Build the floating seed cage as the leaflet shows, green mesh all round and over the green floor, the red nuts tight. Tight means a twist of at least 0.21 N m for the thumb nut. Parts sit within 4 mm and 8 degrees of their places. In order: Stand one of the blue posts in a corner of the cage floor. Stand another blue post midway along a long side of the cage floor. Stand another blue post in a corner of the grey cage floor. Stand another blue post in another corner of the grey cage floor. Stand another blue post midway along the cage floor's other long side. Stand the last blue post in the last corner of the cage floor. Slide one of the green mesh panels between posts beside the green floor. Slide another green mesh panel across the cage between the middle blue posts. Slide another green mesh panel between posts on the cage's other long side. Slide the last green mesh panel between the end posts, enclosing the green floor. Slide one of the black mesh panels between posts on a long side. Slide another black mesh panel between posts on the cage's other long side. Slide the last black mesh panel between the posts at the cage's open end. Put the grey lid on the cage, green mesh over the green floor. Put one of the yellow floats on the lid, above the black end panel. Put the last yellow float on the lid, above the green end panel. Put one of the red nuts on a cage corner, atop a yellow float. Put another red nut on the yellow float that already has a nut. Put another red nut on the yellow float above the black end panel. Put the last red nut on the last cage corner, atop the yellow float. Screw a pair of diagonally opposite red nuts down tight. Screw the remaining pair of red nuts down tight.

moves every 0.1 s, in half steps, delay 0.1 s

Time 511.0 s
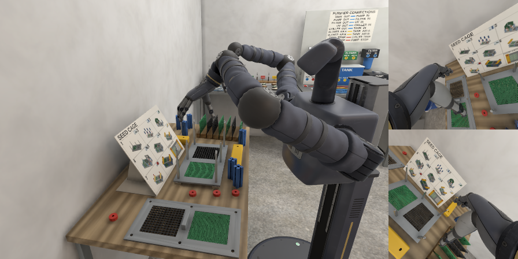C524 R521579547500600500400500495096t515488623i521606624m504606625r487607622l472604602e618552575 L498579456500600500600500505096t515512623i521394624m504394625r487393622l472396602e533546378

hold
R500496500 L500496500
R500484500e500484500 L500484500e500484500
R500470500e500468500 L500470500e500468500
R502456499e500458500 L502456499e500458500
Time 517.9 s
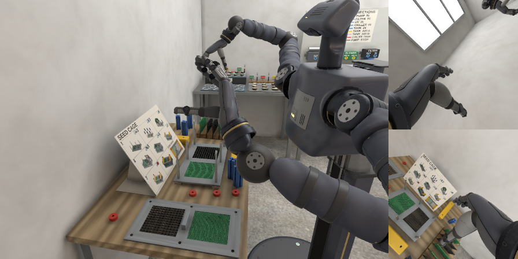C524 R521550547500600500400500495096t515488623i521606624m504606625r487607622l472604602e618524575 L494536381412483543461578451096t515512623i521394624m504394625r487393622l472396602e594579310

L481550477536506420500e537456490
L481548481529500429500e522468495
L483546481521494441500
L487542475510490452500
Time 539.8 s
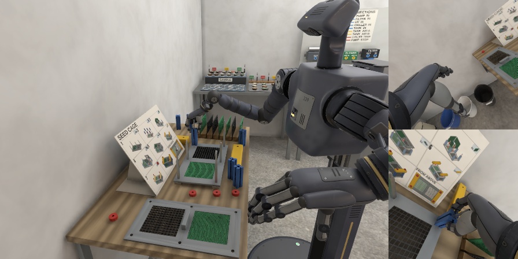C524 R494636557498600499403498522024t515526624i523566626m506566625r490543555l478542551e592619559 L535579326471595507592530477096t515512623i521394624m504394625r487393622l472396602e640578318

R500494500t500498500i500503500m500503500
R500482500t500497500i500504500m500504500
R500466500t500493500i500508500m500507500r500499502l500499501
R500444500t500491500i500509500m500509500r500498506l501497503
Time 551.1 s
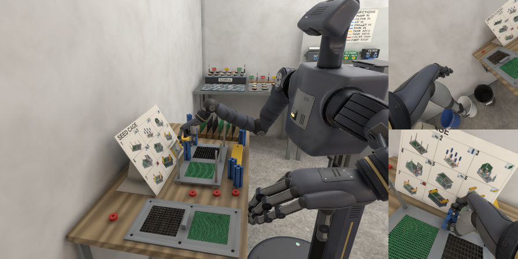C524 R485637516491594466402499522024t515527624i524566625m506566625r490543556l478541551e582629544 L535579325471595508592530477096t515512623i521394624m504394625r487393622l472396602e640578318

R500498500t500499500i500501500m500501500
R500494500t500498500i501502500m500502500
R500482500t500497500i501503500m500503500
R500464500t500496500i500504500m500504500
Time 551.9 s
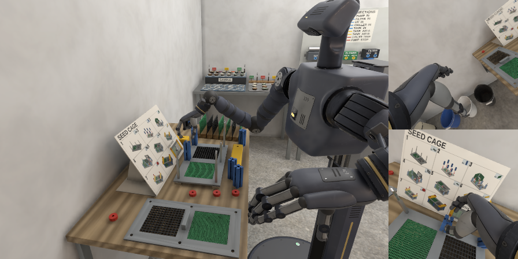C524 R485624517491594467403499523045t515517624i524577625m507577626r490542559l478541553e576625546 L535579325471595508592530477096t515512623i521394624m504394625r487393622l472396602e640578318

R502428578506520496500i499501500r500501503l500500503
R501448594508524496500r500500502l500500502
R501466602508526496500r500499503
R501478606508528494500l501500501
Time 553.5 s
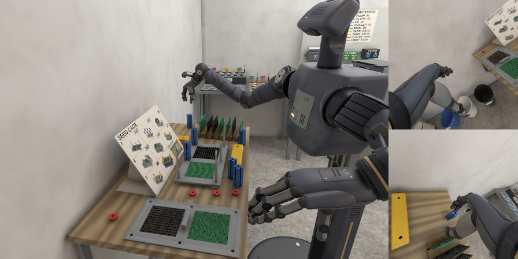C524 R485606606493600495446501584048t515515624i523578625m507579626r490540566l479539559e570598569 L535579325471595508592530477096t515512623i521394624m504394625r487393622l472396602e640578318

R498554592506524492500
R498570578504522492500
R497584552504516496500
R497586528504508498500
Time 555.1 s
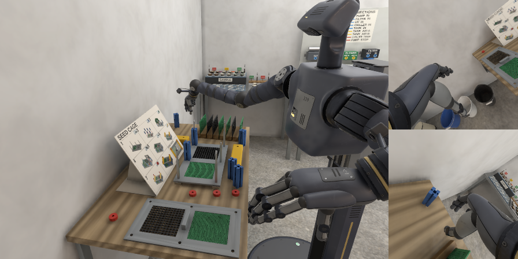C524 R486633630500600500467500594048t515515624i523579625m507579626r490540566l479539559e563597567 L535579325471595507592530477096t515512623i521394624m504394625r487393622l472396602e640578318

R511500489502500500500
R523500475
R540500458506500502500
R551500444512500505500e588538510
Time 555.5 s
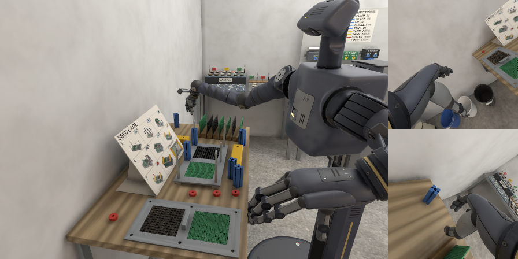C524 R488633627500600501467499594048t515515624i523579625m507579626r490540566l479539559e567600567 L535579325471595507592530477096t515512623i521394624m504394625r487393622l472396602e640578318

R555500439512500505500
R551500440510500504500
R538500454508500502500
R525502471
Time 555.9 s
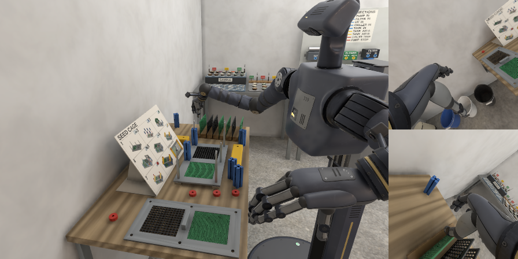C524 R499633615496599510467489594048t515515624i523579625m507579626r490540566l479539559e585608568 L535579325471595508592530477096t515512623i521394624m504394625r487393622l472396602e640578318

R513502487
hold
R500500500
hold
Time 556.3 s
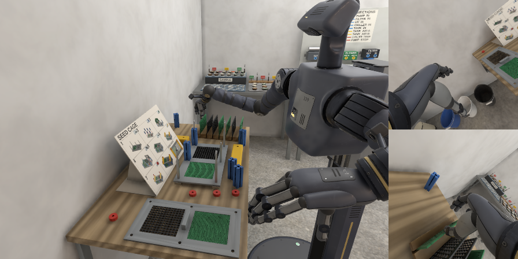C524 R502633611496599511467488594048t515515624i523579625m507579626r490540566l479539559e589610567 L535579325471595507592530477096t515512623i521394624m504394625r487393622l472396602e640578318

B501500500
B509500500
B523500500
B538500499
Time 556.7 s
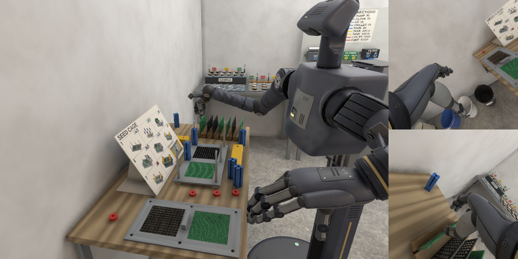C524 R501632611496599511467488594048t515515624i523579625m507579626r490540566l479539559e588610567 L533578325470595507592531477096t515512623i521394624m504394625r487393622l472396602e638578318

B549500499
B553500499
B551500499
B544500499
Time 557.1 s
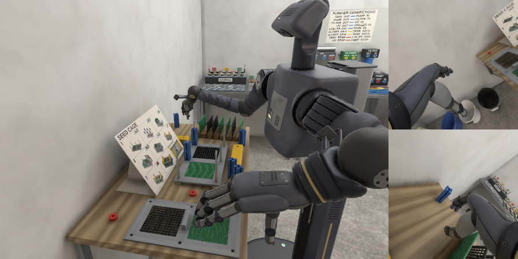C524 R478633610496599511467488594048t515515624i523579625m507579626r490540566l479539559e568610566 L510579324471595508592530476096t515512623i521394624m504394625r487393622l472396602e619578317

B532500499
B516500500
hold
hold
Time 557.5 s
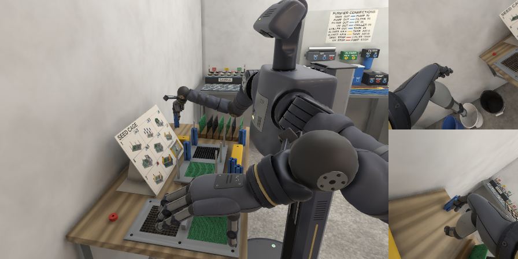C524 R467633610497599511467488594048t515515624i523579625m507579626r490540566l479539559e554610566 L498579324471596508593530476096t515512623i521394624m504394625r487393622l472396602e604578316

hold
hold
hold
hold
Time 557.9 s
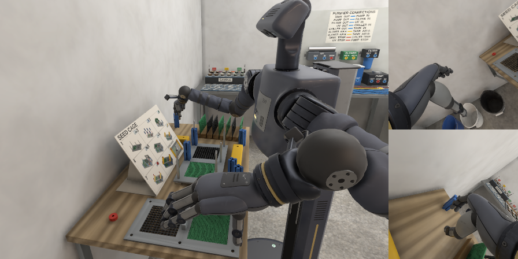C524 R468633610496599511467488594048t515515624i523579625m507579626r490540566l479539559e555610566 L499579324471595508592530476096t515512623i521394624m504394625r487393622l472396602e604578316

hold
R502484504
R497470512498500500500
R493466532496500498500
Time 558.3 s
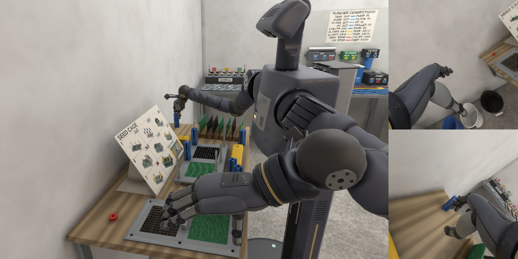C524 R468631611496599511467488594048t515515624i523579625m507579626r490540566l479539559e554609566 L499578324471595508592530476096t515512623i521394624m504394625r487393622l472396602e604578316

R488470551494500498500
R485482571492500498500
R484496583490500498500
R484510581490500498500
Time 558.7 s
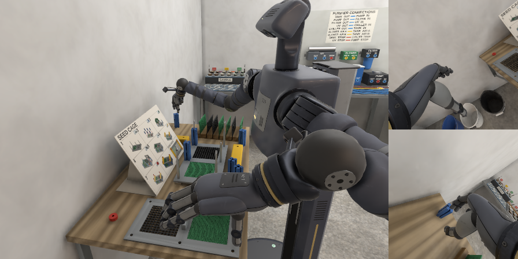C524 R465626623498600506467494594048t515515624i523579625m507579626r490540566l479539559e548603569 L499579324471595508592530476096t515512623i521394624m504394625r487393622l472396602e604578316

R485520569492498498500
R490530546
R495534524498500500500
R498524510
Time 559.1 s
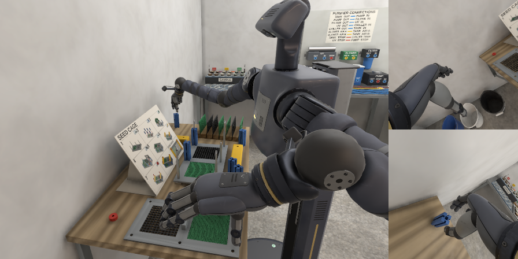C524 R463631636500600500466500594048t515515624i523579625m507579626r490540566l479539559e539596570 L499579324471595508592530476096t515512623i521394624m504394625r487393622l472396602e604578316

hold
hold
hold
hold
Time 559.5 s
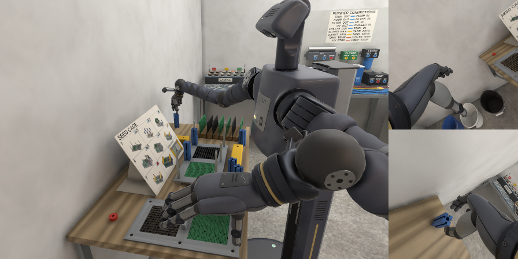C524 R462633636500600500467500594048t515515624i523579625m507579626r490540566l479539559e538596570 L499579324471595508592530476096t515512623i521394624m504394625r487393622l472396602e604578316

R500518500t500505500i500495500m500494499
R500536500
R500542500500502500500m500495500
R500536500t500504500i500496500m500496500
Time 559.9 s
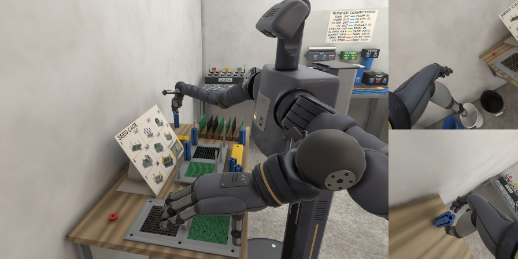C524 R462638636500600500467500594039t515519624i523574625m507574625r490540566l479539559e538598569 L499579324471595508592530476096t515512623i521394624m504394625r487393622l472396602e604578316

R500522500t500504500i500496500m500496500
Rt500504500i500496500m500495500
Rt500504500i500496500m500495500
Rt500504500i500496500m500495500
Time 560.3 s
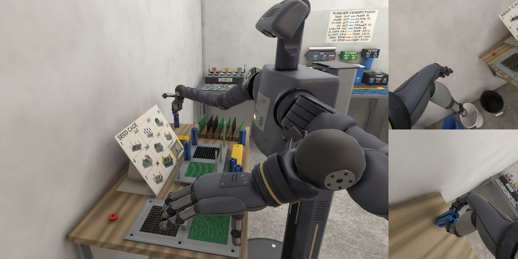C524 R462642636500600500467500595030t516524624i523570625m507568625r490540566l479539559e537599568 L499579324471595508592530476096t515512623i521394624m504394625r487393622l472396602e604578316

Rt499504500i500496500m500495500
Rt499499500i500496500m500501500
Rt500506499i500499500m500498499
Rt501515496i500496498m499494497r500500498l500501498
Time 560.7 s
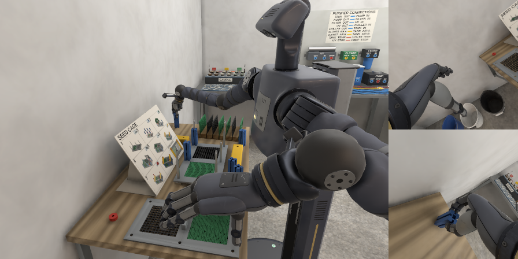C524 R462641636500600500467500595028t515524625i523566625m507567626r490540566l479539559e537599568 L499579324471595508592530476096t515512623i521394624m504394625r487393622l472396602e604578316

Rt502522493i499493497m499490496r500500497l501500497
Rt502521493i499490497m499489496r500500497l501501497
Rt502520494r500500497l501501498
Rr500500497l501501498
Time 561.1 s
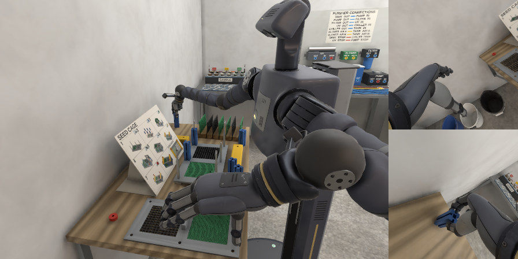C524 R462641637500600500467500595024t516527624i524567625m506566625r490540563l479540556e537599568 L499579324471595508592530476096t515512623i521394624m504394625r487393622l472396602e604578316

Rm500489496r500500497l500500498
R500496500r500500497l500500498
R500482500
R500466500r500501497l500501498
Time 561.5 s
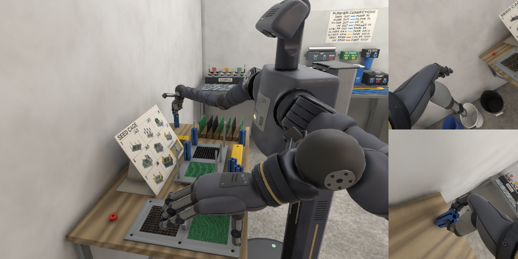C524 R462641636500600500467500595024t516527624i524566625m506566625r490540559l479540554e537599568 L499579324471595508592530476096t515512623i521394624m504394625r487393622l472396602e604578316

R502460500
R502462500
R500476500r499501499l500501499
hold
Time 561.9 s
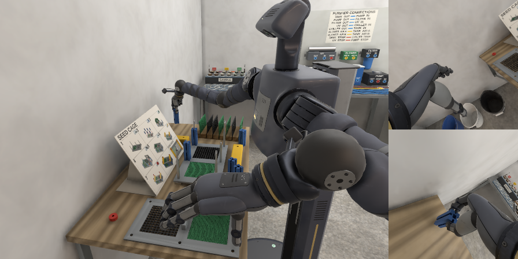C524 R462633637500600500467500595024t516527624i524566625m507566625r490541557l479541552e538597570 L499579324471595508592530476096t515512623i521394624m504394625r487393622l472396602e604578316

hold
Rr500502499
hold
R500494498e504492502 L500494500
R500484498e504482504 L500484500e500484500
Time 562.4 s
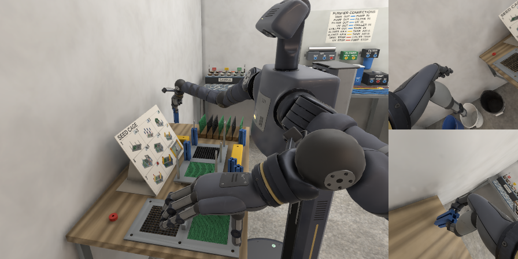C524 R462633636500600500467500595024t516527624i524566625m507566625r490543556l478542551e538597570 L499578324471595508592530476096t515512623i521394624m504394625r487393622l472396602e604578316

R502472500e502472502 L500474500e500474500
R502464500e500464500 L500466500e500464500
R500456500e500458500 L500458500e500458500
R500450500e500456502 L502450498e496458498
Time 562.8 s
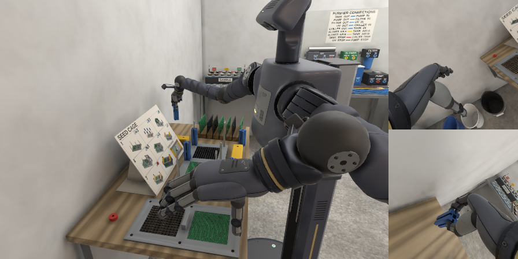C524 R463626636500600500467500595024t516527624i524566625m507566625r490543556l478542551e538591570 L499572324471595508592530476096t515512623i521394624m504394625r487393622l472396602e604572316

R500452500e500458502 L502452498e496460498
R500458500e500460500 L500458500e498462500
R500456500e500458500 L500458502e498460500
R500458500e500458500 L500460500e500458500
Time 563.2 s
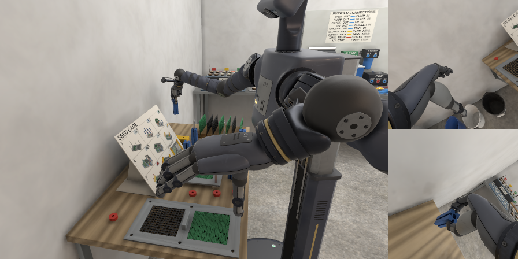C524 R462616636500600500467500595024t516527624i524566625m507566625r490543556l478542551e538582570 L499561324471595508592530476096t515512623i521394624m504394625r487393622l472396602e604563316

R500460500e500460500 L500462500e502458500
R500462500e500462500 L500464500e502460500
R500462500e500462500 L500464500e500462500
R500460500e500462500 L500460500e498462500
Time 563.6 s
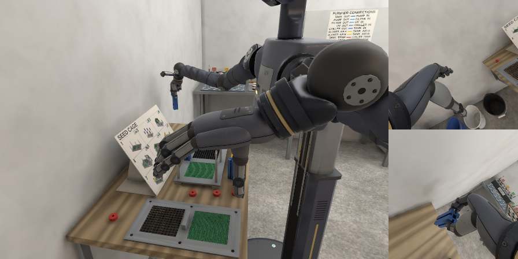C524 R462607636500600500467500595024t516527624i524566625m507566625r490543556l478542551e538573570 L499553324471595508592530476096t515512623i521394624m504394625r487393622l472396602e604554316

R500462500e500462500 L500460500e500462500
R500464500e500462500 L500464500e500462500
R500462500e500462500 L500462500e500462500
R500460500e500462500 L500460500e500462500
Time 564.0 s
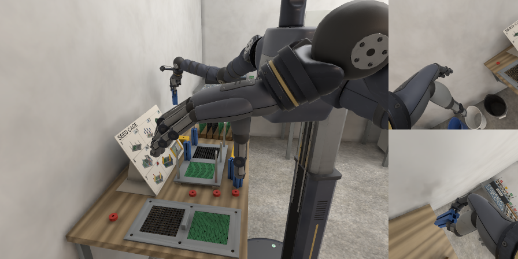C524 R462599636500600500467500595024t516527624i524566625m507566625r490543556l478542551e538564570 L499545324471595508592530476096t515512623i521394624m504394625r487393622l472396602e604546316

R500462500e500464498 L500464498e500464500
R502462500e500462500 L500464498e500464500
R500460500e500460500 L502462500e500462500
R500462500e500462500 L502462500e502460500
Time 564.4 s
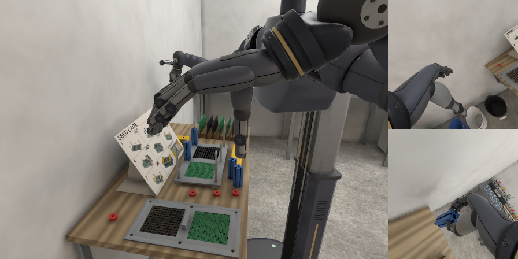C524 R462590637500600500467500595024t516527624i524566625m507566625r490543556l478542551e538556570 L499536324471595508592530476096t515512623i521394624m504394625r487393622l472396602e603538316

R500462500e500464500 L500464500e500462500
R500464500e500464500 L500464500e500464500
R500468500e500466498 L500470500e502466502
R500480498e502470498 L500480500e506470504
